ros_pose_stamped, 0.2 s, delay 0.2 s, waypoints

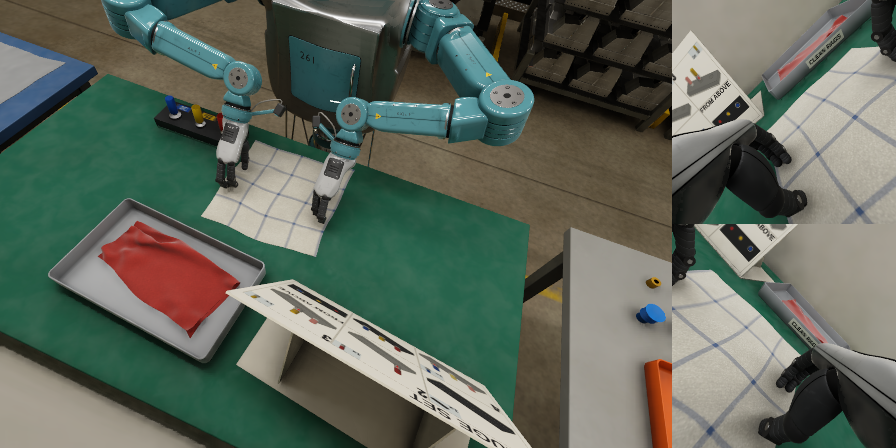R 489 -80 16, 1 0 -100, 100 2 1, 46, tips 15 13 125, 21 71 125, 4 77 126. L 483 147 15, 1 0 -100, -100 -2 -1, 42, tips 15 -18 124, 21 -72 125, 4 -79 125. Base. Camera 949 288 686, -53 -12 -84, -36 93 9
right_pose: {position: {x: 0.4887, y: -0.0797, z: 0.0157}, orientation: {x: 0.700, y: 0.714, z: 0.001, w: 0.005}}
right_gripper: {position: 0.0460}
right_thumb: {thumb_x: 0.0150, thumb_y: 0.0133, thumb_z: 0.1247}
right_index: {index_x: 0.0209, index_y: 0.0714, index_z: 0.1255}
right_middle: {middle_x: 0.0038, middle_y: 0.0772, middle_z: 0.1259}
left_pose: {position: {x: 0.4833, y: 0.1471, z: 0.0151}, orientation: {x: -0.713, y: 0.701, z: 0.000, w: 0.004}}
left_gripper: {position: 0.0424}
left_thumb: {thumb_x: 0.0151, thumb_y: -0.0181, thumb_z: 0.1242}
left_index: {index_x: 0.0206, index_y: -0.0716, index_z: 0.1250}
left_middle: {middle_x: 0.0039, middle_y: -0.0794, middle_z: 0.1252}
base: {forward: 0.0000, left: 0.0000, turn_left: 0.000}

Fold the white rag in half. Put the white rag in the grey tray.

right_pose: {position: {x: 0.4883, y: -0.0805, z: 0.0140}, orientation: {x: 0.700, y: 0.714, z: 0.000, w: 0.003}}
right_gripper: {position: 0.0307}
right_thumb: {thumb_x: 0.0149, thumb_y: 0.0216, thumb_z: 0.1247}
right_index: {index_x: 0.0209, index_y: 0.0632, index_z: 0.1255}
right_middle: {middle_x: 0.0038, middle_y: 0.0694, middle_z: 0.1251}
left_pose: {position: {x: 0.4827, y: 0.1471, z: 0.0139}, orientation: {x: -0.713, y: 0.701, z: -0.007, w: 0.005}}
left_gripper: {position: 0.0201}
left_thumb: {thumb_x: 0.0151, thumb_y: -0.0229, thumb_z: 0.1243}
left_index: {index_x: 0.0214, index_y: -0.0651, index_z: 0.1250}
left_middle: {middle_x: 0.0039, middle_y: -0.0734, middle_z: 0.1252}
base: {forward: -0.0002, left: 0.0000, turn_left: 0.000}
